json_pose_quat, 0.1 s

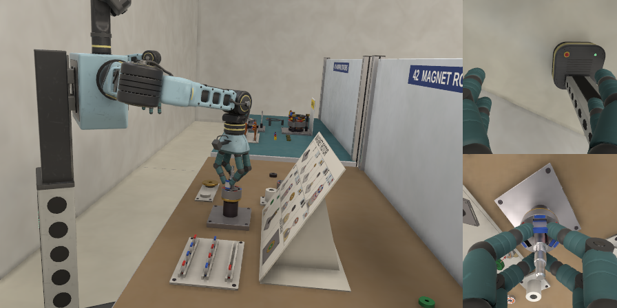R 343 -416 976, 0 0 -100, -48 88 0, 10, tips 18 -13 131, 19 14 131, -19 5 127, -19 -6 127. L 310 350 1076, 0 0 -100, 0 -100 0, 112, tips 19 66 131, 19 -66 131, -19 -66 131, -19 66 131. Base. Camera -156 -1408 1314, 43 87 -23, 90 -43 5
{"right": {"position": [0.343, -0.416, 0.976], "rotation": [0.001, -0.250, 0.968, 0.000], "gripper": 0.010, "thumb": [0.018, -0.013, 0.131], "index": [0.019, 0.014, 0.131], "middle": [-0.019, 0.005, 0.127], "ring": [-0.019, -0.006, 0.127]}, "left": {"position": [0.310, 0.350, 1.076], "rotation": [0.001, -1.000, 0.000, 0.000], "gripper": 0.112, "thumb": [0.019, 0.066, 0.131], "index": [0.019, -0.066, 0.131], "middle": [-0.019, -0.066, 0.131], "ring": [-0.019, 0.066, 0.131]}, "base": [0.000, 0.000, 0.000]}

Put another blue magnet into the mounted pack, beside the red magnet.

{"right": {"position": [0.343, -0.416, 0.975], "rotation": [0.001, -0.246, 0.969, 0.000], "gripper": 0.000, "thumb": [0.018, 0.002, 0.124], "index": [0.019, -0.010, 0.120], "middle": [-0.019, -0.006, 0.121], "ring": [-0.019, 0.006, 0.121]}, "left": {"rotation": [0.000, -1.000, 0.000, 0.000]}}
